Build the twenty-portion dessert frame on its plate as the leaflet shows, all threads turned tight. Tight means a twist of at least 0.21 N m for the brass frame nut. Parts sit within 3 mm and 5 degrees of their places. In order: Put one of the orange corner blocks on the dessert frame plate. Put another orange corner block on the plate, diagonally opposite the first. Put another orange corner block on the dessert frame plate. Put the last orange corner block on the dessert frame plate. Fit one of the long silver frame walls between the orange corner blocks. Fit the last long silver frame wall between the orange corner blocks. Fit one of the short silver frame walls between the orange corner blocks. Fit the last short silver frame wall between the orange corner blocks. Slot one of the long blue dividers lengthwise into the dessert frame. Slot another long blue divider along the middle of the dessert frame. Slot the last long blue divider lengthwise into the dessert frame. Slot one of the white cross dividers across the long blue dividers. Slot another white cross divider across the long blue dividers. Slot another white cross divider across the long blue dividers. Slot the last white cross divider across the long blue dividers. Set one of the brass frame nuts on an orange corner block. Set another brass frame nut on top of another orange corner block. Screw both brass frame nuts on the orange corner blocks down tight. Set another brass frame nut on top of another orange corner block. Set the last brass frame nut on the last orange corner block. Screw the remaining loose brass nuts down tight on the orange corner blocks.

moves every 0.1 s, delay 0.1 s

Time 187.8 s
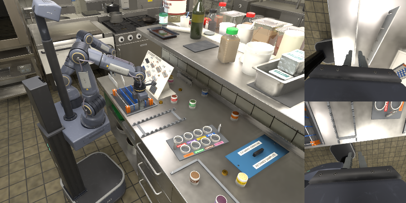C536 R481695499500600500546500411018e410604491 L409735669500600500587500549018e378627616

L498524501
L498524500
L499521500
L499515500
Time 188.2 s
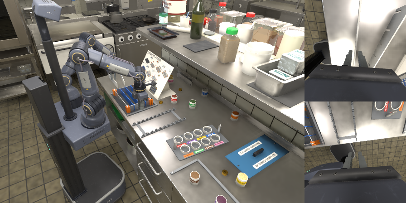C536 R481695499500600500546500411018e410604491 L409746670500600500587501550018e382633620

L500508499
L500502499
hold
L499499500500500500482
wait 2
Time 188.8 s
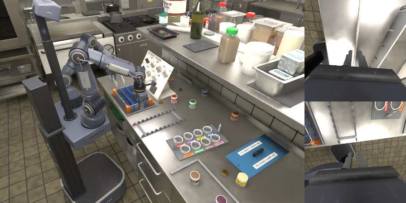C536 R481695499500600500546500411018e410604491 L409748670500600500587500550018e382634621

hold
L499499499
hold
hold
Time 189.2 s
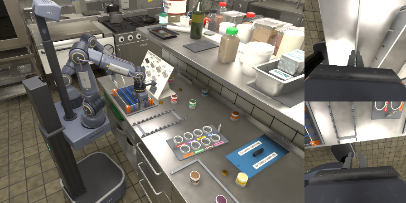C536 R481695499500600500546500411018e410604491 L409748670500600500587500550003e382634621

hold
L499490500
L499478500
R499499499 L499466499501500499500
L500460498501501499500
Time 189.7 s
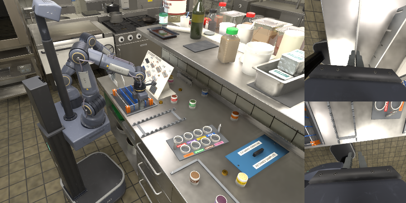C536 R481695499500600500546500411018e410604491 L409741670500600500587500550003e379629618

L503459492500505500500
L509465483499510501500
L517478470500517501500
L523492459500524500500
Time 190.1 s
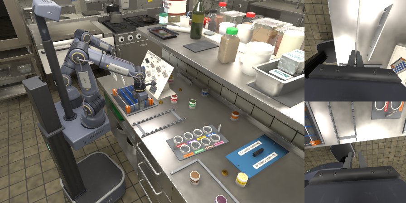C536 R481695499500600500546500411018e410604491 L412725665500600500592500540003e375621610

L526498454500527500500
L527499454500527500500
L527499453500528500500
L526500453500528500500
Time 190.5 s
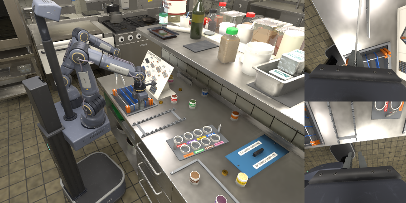C536 R481695499500600500546500411018e410604491 L424725645500600501600500500003e376618603

L526500453500528500500
L527499454500527500500
L527499453499528500500
L526499454499528500500
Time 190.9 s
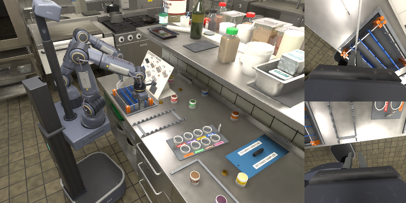C536 R481695499500600500546500411018e410604491 L436725624500600501591500459003e380618597

L526500454500527500500
L525499456500526499500
L522499461500523499500
L519500467500520500500
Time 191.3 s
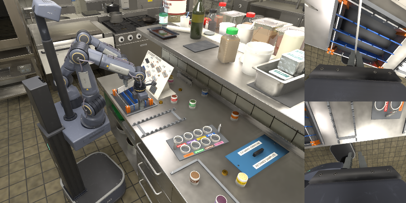C536 R481695499500600500546500411018e410604491 L447725605500600500567500426003e385620592

L513506475500515500500
L509511482500511500500
L504513491500505500500
L501512496499502499500
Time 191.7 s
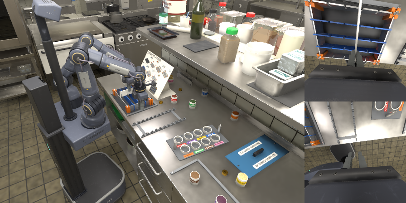C536 R481695499500600500546500411018e410604491 L453728595499600501551501414003e391623590

L499507499
hold
hold
hold
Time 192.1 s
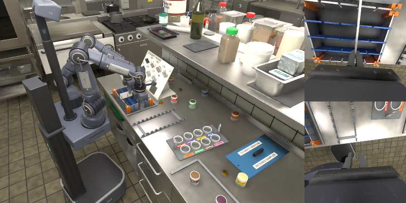C536 R481695499500600500546500411018e410604491 L453731594500600500550500413003e391623590

hold
hold
L499499501501500500500
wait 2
L498499500
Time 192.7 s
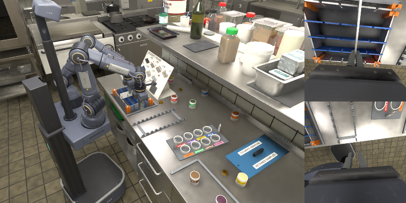C536 R481695499500600500546500411018e410604491 L453731595500600501550500413003e392623590

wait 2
L498503501
L498507501499500500500
L498510501
L499511500
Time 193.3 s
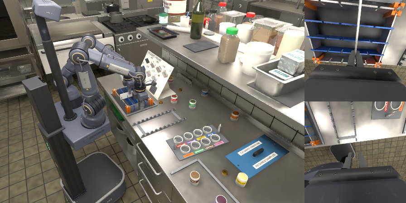C536 R481695499500600500546500411018e410604491 L453734595500600500550500413003e393625591

L499512500
L499512500
L498509500
L498508500
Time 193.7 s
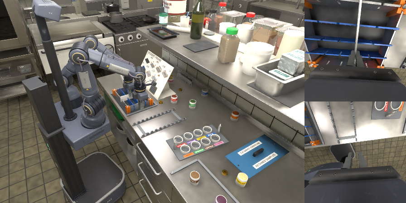C536 R481695499500600500546500411018e410604491 L453739595500600500550500413003e395627591

L499509500
L499510500
L499509500
L498507500
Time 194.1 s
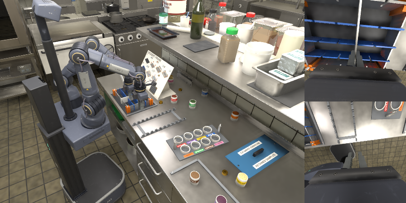C536 R481695499500600500546500411018e410604491 L453743595500600500550500413003e397629591

L498506500
L499505500
L499503500
hold
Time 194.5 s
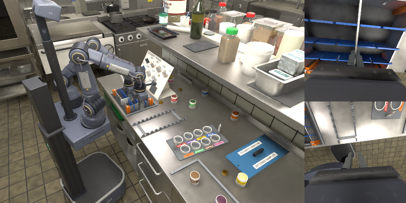C536 R481695499500600500546500411018e410604491 L453746595500600500550500413003e399630591

hold
L499500500500500500515
hold
hold
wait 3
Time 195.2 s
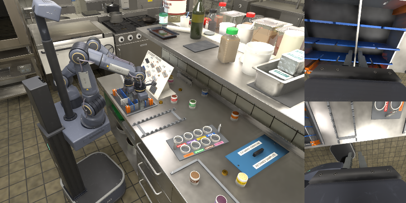C536 R481695499500600500546500411018e410604491 L453746595500600500550500413018e399631591

L498494500
L498485500
L498475502500499500500
L497466507500497500503
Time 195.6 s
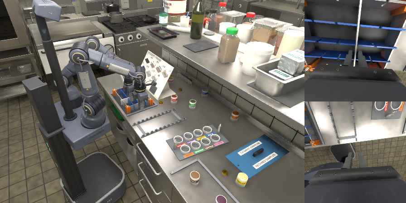C536 R481695499500600500546500411018e410604491 L453740595500600500550500414018e396627591

L493469519501491500500
L488482535500483500500
L485494546500479500500
L483498551500477500500
